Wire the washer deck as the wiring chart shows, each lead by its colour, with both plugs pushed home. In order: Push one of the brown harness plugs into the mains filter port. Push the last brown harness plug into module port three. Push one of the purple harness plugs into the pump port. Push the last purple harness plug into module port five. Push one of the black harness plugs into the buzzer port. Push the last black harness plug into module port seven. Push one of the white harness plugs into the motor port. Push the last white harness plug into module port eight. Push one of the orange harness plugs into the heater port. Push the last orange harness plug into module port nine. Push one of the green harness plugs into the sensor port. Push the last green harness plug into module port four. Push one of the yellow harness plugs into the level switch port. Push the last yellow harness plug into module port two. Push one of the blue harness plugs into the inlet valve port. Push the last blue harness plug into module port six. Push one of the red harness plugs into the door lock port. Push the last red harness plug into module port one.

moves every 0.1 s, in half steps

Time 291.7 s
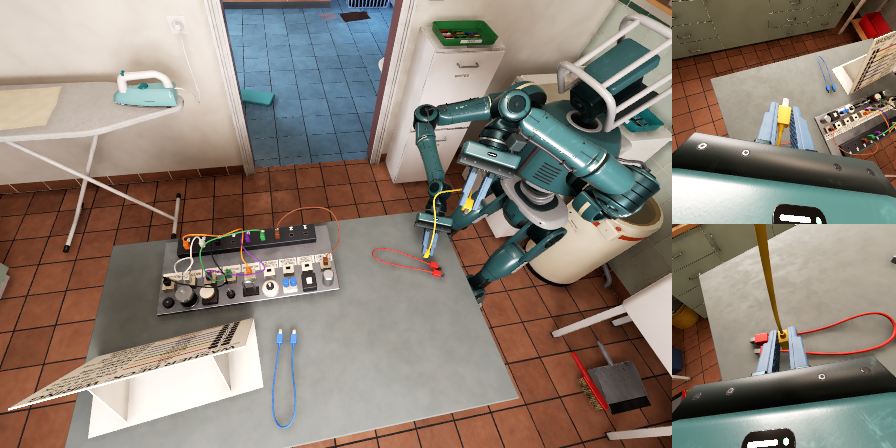C555 R588729375481552417402499522013e595687493 L581638354473572436408500539017e659621355

B489465510
B490467510
B490469509
R500500500 B491471508
B492475507
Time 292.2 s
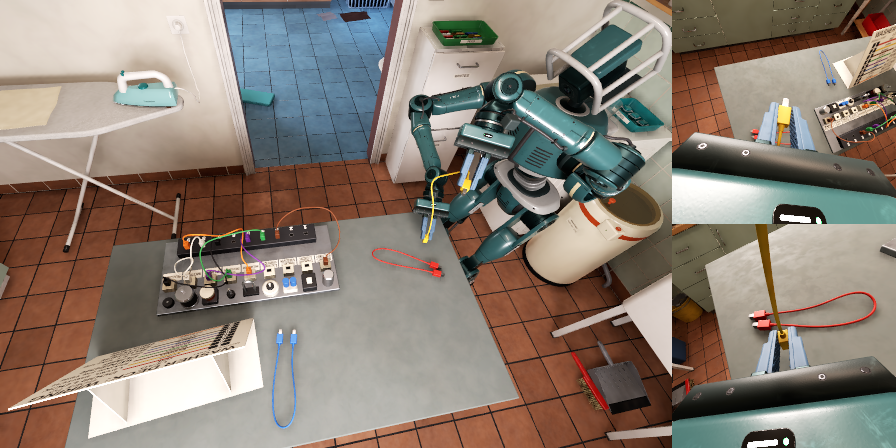C555 R589729388483552416402499519013e592687507 L583638367475572435407500536017e661621372

B493478507
B494482505
B495486504
B497491503
B499495502
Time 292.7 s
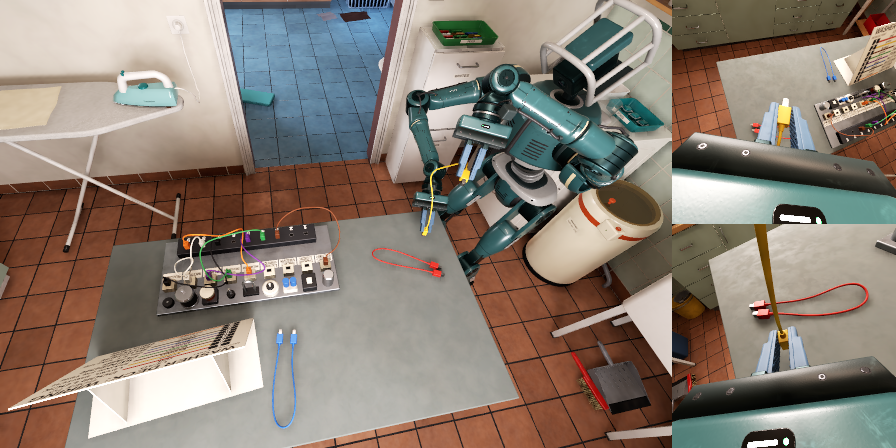C555 R590729396485552416401499517013e591687515 L584638374476572434406500534017e662621380

hold
B501497501
B503492502
B505487503
B507484504
